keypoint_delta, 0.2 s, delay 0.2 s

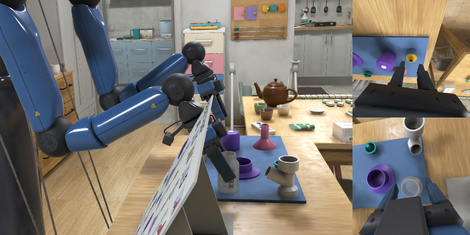R 110 374 904, 50 87 -3, -6 0 -100, 74. L 136 346 1286, 38 92 -12, 31 0 95, 34. Base. Camera 1255, -1 26 97, 100 3 0

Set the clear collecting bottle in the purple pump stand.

R502503500499500486501500514 L500500500 B500500500
